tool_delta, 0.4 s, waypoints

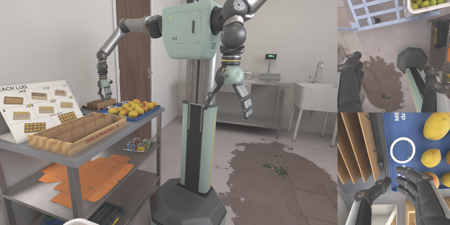R -484 306 1455, 0 100 0, 94 0 -35, 8, tips 0 -14 145, 23 13 147, 0 12 147, -23 13 147. L 199 166 644, 0 100 0, -81 0 58, 126, tips 0 76 145, 23 -74 147, 0 -74 147, -23 -74 147. Base. Camera 421, 1 27 96, 100 -2 0

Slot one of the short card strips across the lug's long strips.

R600446513504500499500t500500500i500500499m500500500r500500500 L500500500 B500500500
